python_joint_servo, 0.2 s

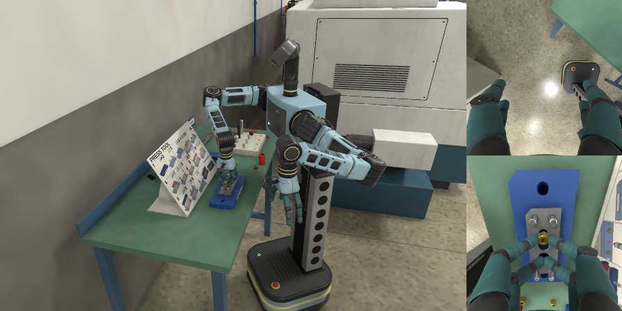R joints 96 8 -108 99 -85 75 -57, 367 36 933, -3 -5 -100, 84 -54 0, 11, tips 19 -15 130, 19 12 130, -19 6 128, -19 -6 128. L joints 121 110 -99 119 -89 113 -79, 299 481 1080, 0 0 -100, 0 -100 0, 112, tips 19 66 131, 19 -66 131, -19 -66 131, -19 66 131. Torso joints 734. Base. Camera 709 1247 1738, -26 -84 -47, -95 31 -3
right.servo_j([1.679, 0.132, -1.880, 1.736, -1.484, 1.310, -0.997])
right.gripper.move(0.011)
right.move_thumb(0.019, -0.015, 0.130)
right.move_index(0.019, 0.012, 0.130)
right.move_middle(-0.019, 0.006, 0.128)
right.move_ring(-0.019, -0.006, 0.128)
left.servo_j([2.110, 1.912, -1.729, 2.081, -1.553, 1.964, -1.384])
left.gripper.move(0.112)
left.move_thumb(0.019, 0.066, 0.131)
left.move_index(0.019, -0.066, 0.131)
left.move_middle(-0.019, -0.066, 0.131)
left.move_ring(-0.019, 0.066, 0.131)
torso.move(0.734)
base.move(0.000, 0.000, 0.000)

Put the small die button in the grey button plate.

right.servo_j([1.664, 0.125, -1.893, 1.727, -1.499, 1.297, -0.997])
right.gripper.move(0.000)
right.move_thumb(0.019, -0.007, 0.127)
right.move_index(0.019, 0.000, 0.125)
right.move_middle(-0.019, -0.002, 0.124)
right.move_ring(-0.019, 0.002, 0.124)
